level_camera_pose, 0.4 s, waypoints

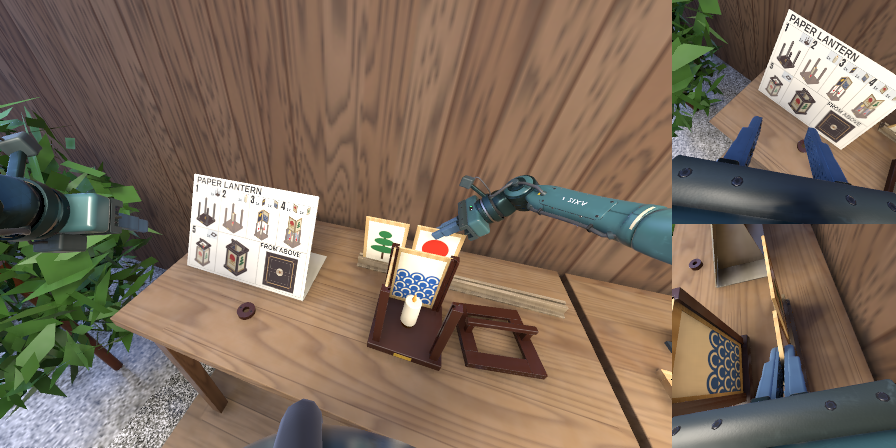R 274 424 517, -63 74 25, 33 -4 94, 4. L -361 255 327, -9 71 70, 99 0 12, 52. Base. Camera 609, 0 61 80, 100 0 0
R568606379437574525533496594004 L410564332491571570599500512052 B500500500

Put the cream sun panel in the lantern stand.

R563574365437574525533496594000
